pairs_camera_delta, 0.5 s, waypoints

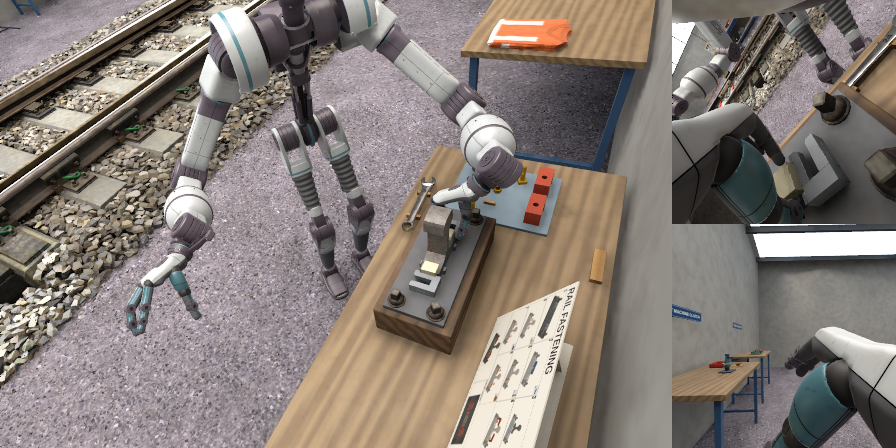R -411 236 1050, 25 96 -14, -70 8 -71, 119, tips 21 -14 152, 30 130 154, 6 130 155. L 321 18 1244, 0 88 47, 87 24 -44, 32, tips 21 -21 153, 22 -94 155, 9 -54 90. Base. Camera 1112, -17 -68 -71

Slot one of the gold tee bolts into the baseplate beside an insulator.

R: position x=+0 y=+0 z=+0 thumb thumb_x=+0 thumb_y=+0 thumb_z=+0 index index_x=+0 index_y=+0 index_z=+0 middle middle_x=+0 middle_y=+0 middle_z=+0 | L: position x=+3 y=-20 z=-5 rotation rx=+0.5 ry=-2.0 rz=-1.7 grip=-1 thumb thumb_x=+0 thumb_y=-2 thumb_z=+0 index index_x=+0 index_y=+0 index_z=+0 middle middle_x=+0 middle_y=-1 middle_z=+2 | base forward=+0 left=+0 turn_left=+0.0
